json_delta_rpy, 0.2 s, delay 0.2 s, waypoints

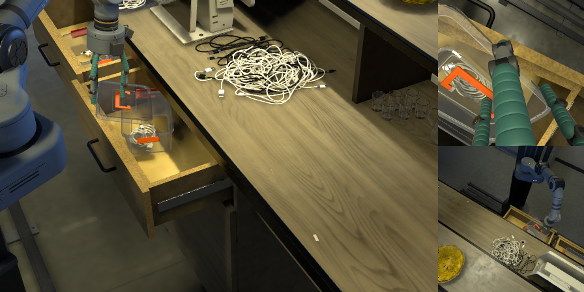R 526 272 157, -18 4 -98, -71 68 16, 87. Base. Camera -470 -1042 1235, 58 52 -62, 65 -76 -3

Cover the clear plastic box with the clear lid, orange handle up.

{"arm": {"position": {"x": 19.3, "y": -13.7, "z": -13.7}, "rotation": {"roll": 0.9, "pitch": -2.8, "yaw": 1.4}, "grip": 0.62}, "base": {"forward": -0.2, "left": -0.4, "turn_left": 0.0}}
